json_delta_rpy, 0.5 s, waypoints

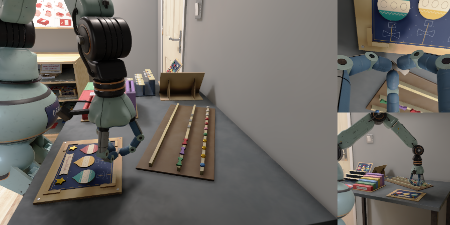R 314 -437 54, 0 0 -100, 40 92 0, 11, tips 0 -12 131, 13 6 132, -13 6 133. Base. Camera 349 -848 336, 18 90 -40, 98 -19 2

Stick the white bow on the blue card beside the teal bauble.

{"arm": {"position": {"x": -27.5, "y": -17.4, "z": -10.7}, "rotation": {"roll": 0.0, "pitch": 0.1, "yaw": 23.9}, "grip": 0.00, "thumb": {"thumb_x": 0.0, "thumb_y": 0.6, "thumb_z": -0.4}, "index": {"index_x": -4.2, "index_y": -1.2, "index_z": -2.6}, "middle": {"middle_x": 4.2, "middle_y": -0.7, "middle_z": -2.6}}, "base": {"forward": -0.2, "left": -0.2, "turn_left": 0.0}}
